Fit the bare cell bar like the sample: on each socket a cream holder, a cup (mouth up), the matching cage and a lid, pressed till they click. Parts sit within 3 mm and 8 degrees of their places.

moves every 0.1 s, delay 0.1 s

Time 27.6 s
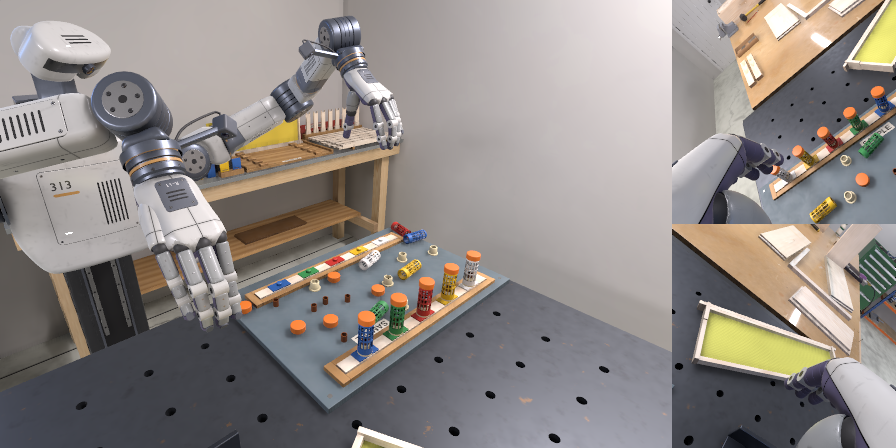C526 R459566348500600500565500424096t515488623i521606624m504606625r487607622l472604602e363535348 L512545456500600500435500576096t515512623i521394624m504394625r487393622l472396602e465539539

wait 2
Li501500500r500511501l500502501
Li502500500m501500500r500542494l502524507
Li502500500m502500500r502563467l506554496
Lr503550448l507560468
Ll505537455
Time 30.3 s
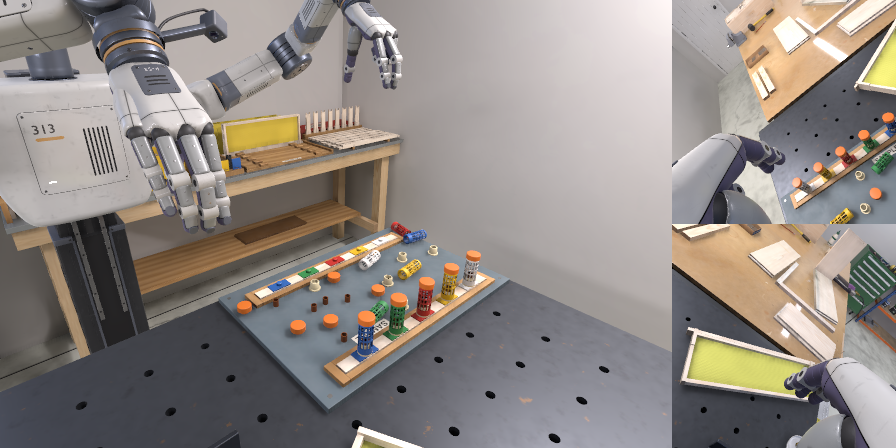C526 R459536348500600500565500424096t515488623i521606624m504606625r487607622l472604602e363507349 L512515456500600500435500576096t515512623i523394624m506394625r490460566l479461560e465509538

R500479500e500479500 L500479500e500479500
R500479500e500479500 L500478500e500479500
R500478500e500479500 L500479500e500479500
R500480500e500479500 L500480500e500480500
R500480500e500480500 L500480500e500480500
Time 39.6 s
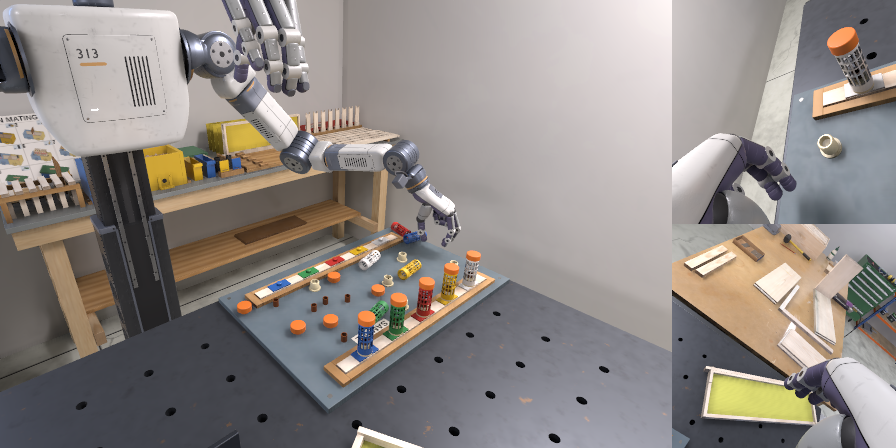C526 R478507365500600500565500424096t515488623i521606624m504606625r487607622l472604602e381476365 L560614472500600500406500533036t515479624i524428625m506427625r490459566l478461560e471574530

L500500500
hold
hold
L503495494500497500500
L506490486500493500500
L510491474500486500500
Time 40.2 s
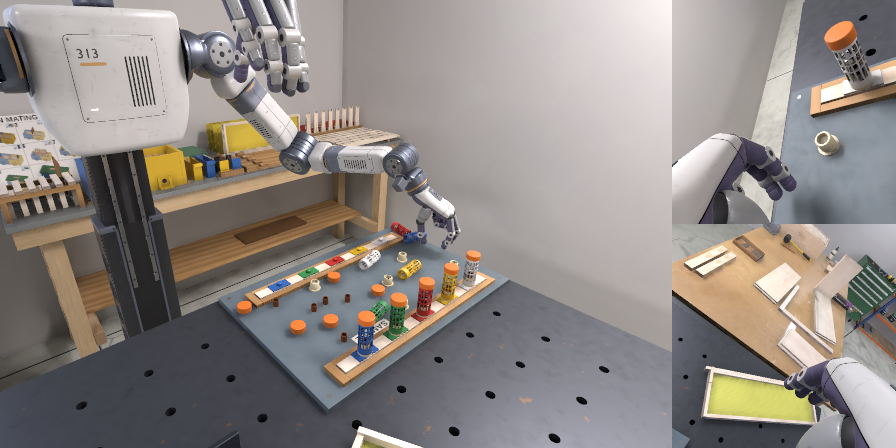C526 R478507365500600500565500424096t515488623i521606624m504606625r487607622l472604602e382476365 L560614472500600500405500532036t515479624i524428625m506427625r490459566l478461560e471574529

L514496465500480500500
L515499462500480500500
L514500466501484499500
L509506478501490499500
L504511490500495500500
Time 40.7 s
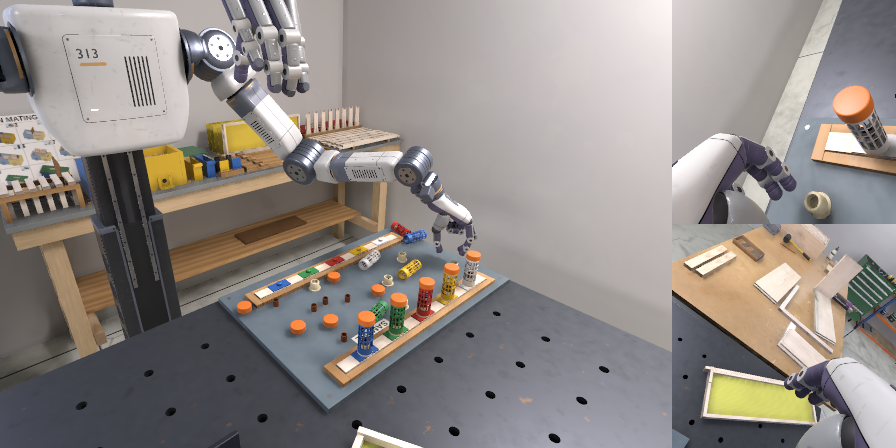C526 R478507364500600500565500424096t515488623i521606624m504606625r487607622l472604602e381476365 L567612456500600500400500504036t515479624i524428625m506427625r490459566l478461560e477574508

L501509499
hold
hold
hold
L499507500t500495500i500505500m500504500
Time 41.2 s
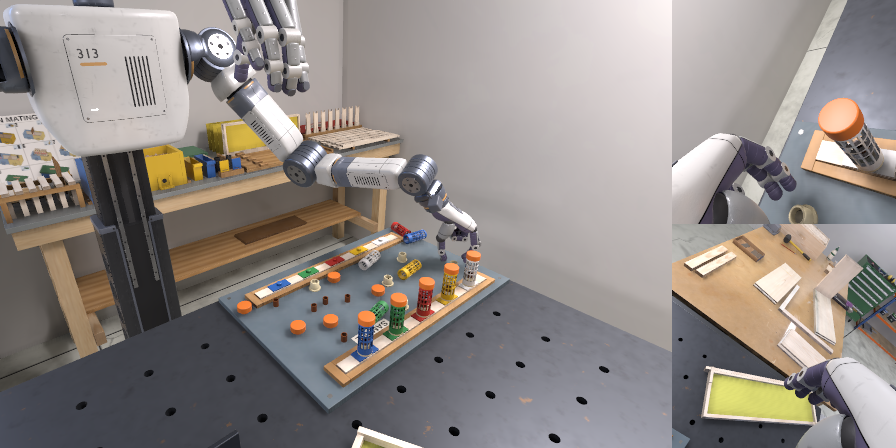C526 R478507365500600500565500424096t515488623i521606624m504606625r487607622l472604602e382476365 L568615454500600500400500499036t515479624i524428625m506427625r490459566l478461560e477574503

L499512500500500499500
L499513500t500495500i500505500m500505500
L501509500t500496500i500506500m500505500
Lt500496500i500505500m500504500
Lt499496500i500506500m500505500
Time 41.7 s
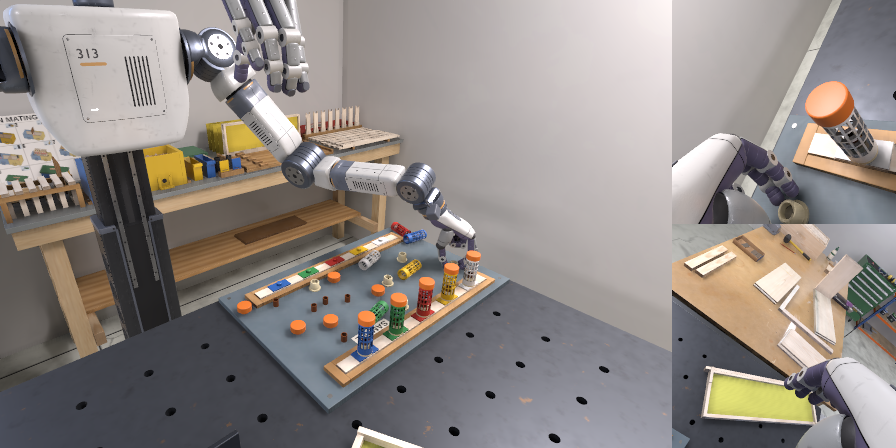C526 R478507365500600500565500424096t515488623i521606624m504606625r487607622l472604602e381476365 L568620454501600500400501499023t516472624i524435626m506434625r490459566l478461560e476575503

Lt499496500i500506500m501505500
Lt500496500i500506500m501505500
Lt500501500m500505500
L499499500t501494499i499503499m500502499
L497490502t502483495i498507497m499506497r500500498l501500498
